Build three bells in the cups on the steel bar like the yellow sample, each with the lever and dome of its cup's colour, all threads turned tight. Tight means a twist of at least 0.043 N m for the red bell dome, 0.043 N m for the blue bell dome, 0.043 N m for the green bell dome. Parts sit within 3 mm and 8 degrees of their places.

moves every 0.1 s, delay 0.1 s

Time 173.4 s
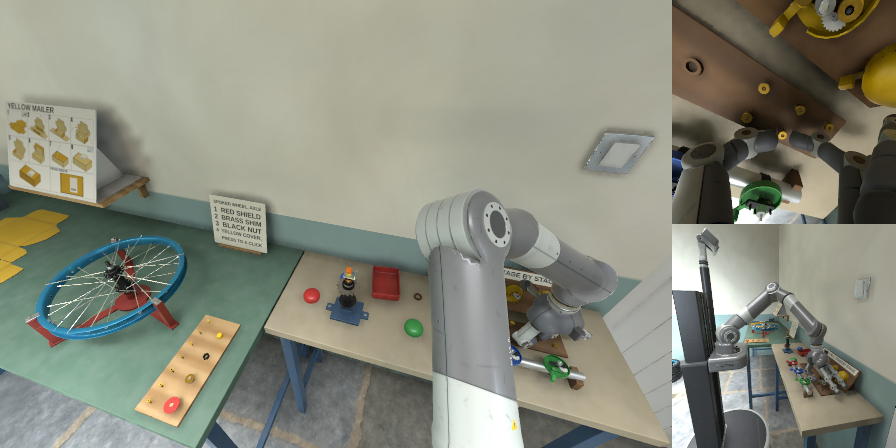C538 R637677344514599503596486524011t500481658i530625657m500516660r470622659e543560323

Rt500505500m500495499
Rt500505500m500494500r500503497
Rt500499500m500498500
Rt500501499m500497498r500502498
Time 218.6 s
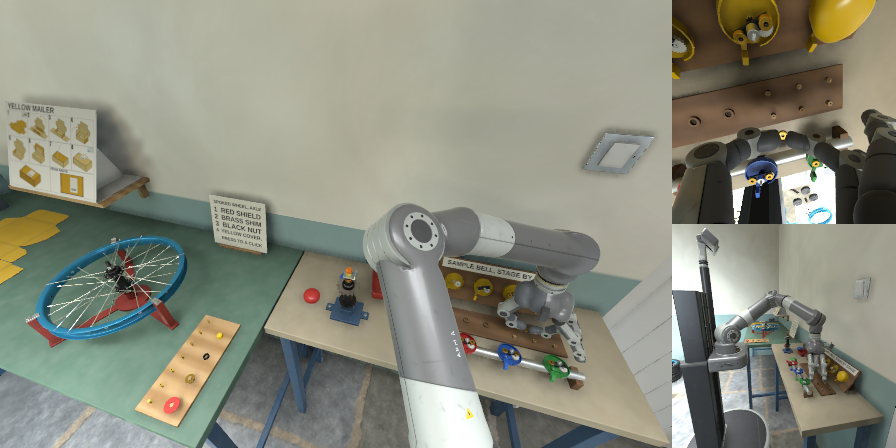C538 R627664344511599494582487445004t500484658i530605671m500512660r470606670e525571329

R514487476501542502500
R514492475501543501500
R514496474501542501500
R512500476501539501500
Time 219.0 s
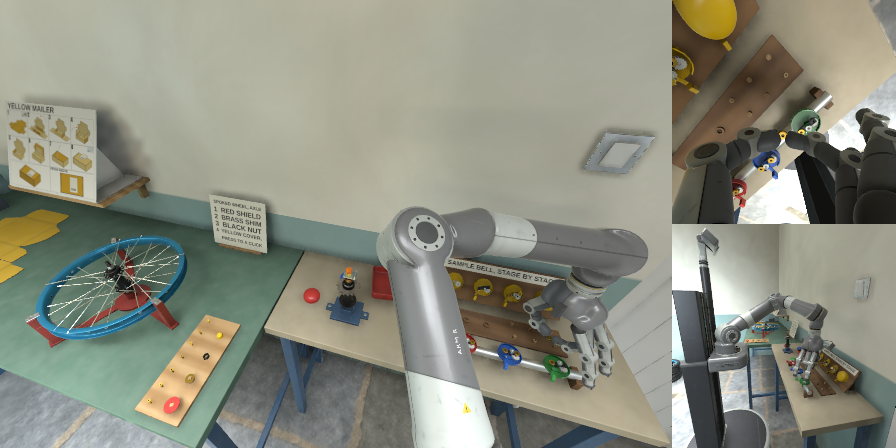C538 R633657332503600491526490404004t500484658i530601673m500512660r470600673e534578334

R511502479501535501500
R509505483501528500500e514519510
R506508488501520500500
R503510493500511500500
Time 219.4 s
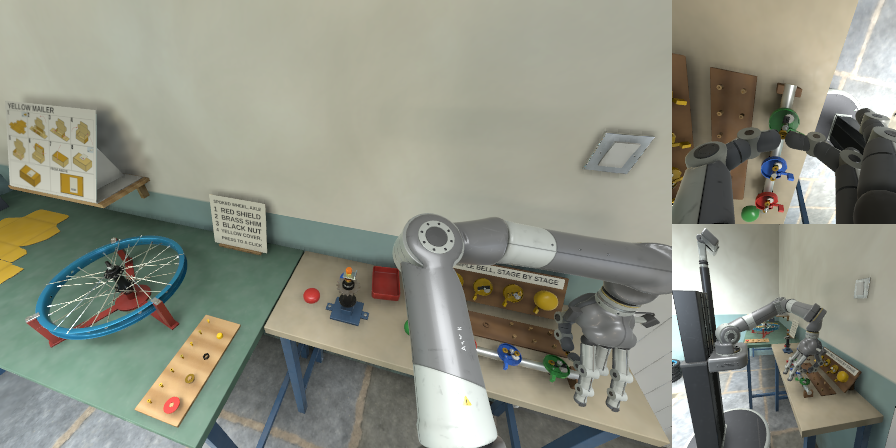C538 R637658325498600492482492402004t500484658i530601673m500512660r470600673e539583337

R501509497
R500506499
R500503500
hold
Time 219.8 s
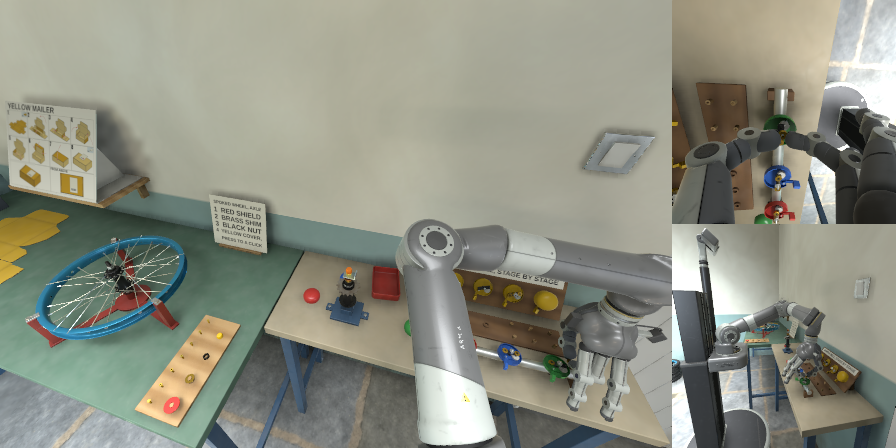C538 R637662323498600492472492404004t500484658i530601673m500512660r470600673e541587339

hold
R500500500500501500500
hold
hold
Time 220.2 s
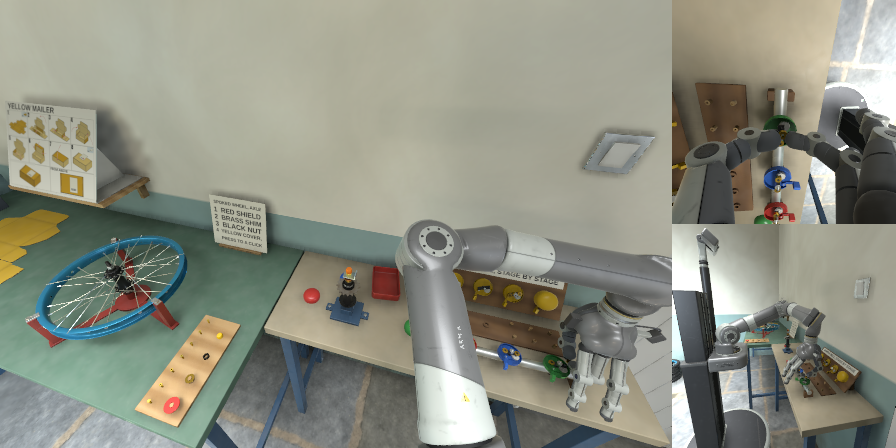C538 R637662323498600492472492404004t500484658i530601673m500512660r470600673e541587339

R499503501
R499506501
R499507501
R499507500
